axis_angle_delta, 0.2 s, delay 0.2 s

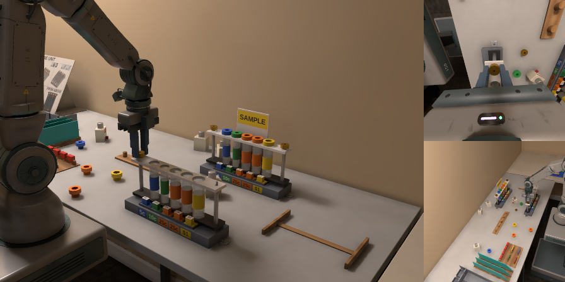R 384 -20 166, 0 0 -100, 100 2 0, 23. Base. Camera -361 -819 582, 76 56 -33, 60 -80 2

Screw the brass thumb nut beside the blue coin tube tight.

rotation: -0.01 0.00 -1.00 51.4; gripper: 1.3
base: 0.0 0.0 0.0
